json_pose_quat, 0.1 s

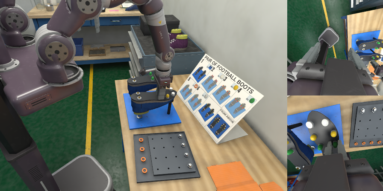R 434 -331 175, 1 0 -100, -57 -83 0, 20. L 371 137 391, 0 0 -100, 57 -82 0, 94. Base. Camera -140 -749 724, 58 53 -62, 69 -72 3
{"right": {"position": [0.434, -0.331, 0.175], "rotation": [0.000, -0.955, 0.296, -0.005], "gripper": 0.020}, "left": {"position": [0.371, 0.137, 0.391], "rotation": [0.000, -0.954, -0.299, 0.000], "gripper": 0.094}, "base": [0.000, 0.000, 0.000]}

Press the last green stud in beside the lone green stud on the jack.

{"right": {"position": [0.434, -0.331, 0.178], "rotation": [0.001, -0.955, 0.296, -0.004], "gripper": 0.029}, "left": {"position": [0.370, 0.138, 0.391], "rotation": [-0.001, -0.954, -0.300, 0.000]}}
